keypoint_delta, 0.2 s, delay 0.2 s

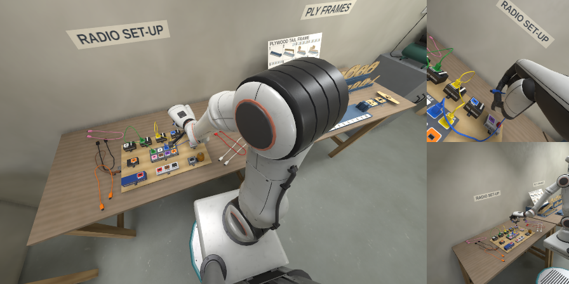R -207 587 557, -26 85 45, -49 -52 70, 0, tips 24 55 155, 26 78 156, 9 64 88, -14 62 79, -31 60 72. Base. Camera 714, 0 81 58, 100 0 0

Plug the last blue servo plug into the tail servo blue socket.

R483501489521493520524492521t504523486i505479486m500500500r500500500l501500500
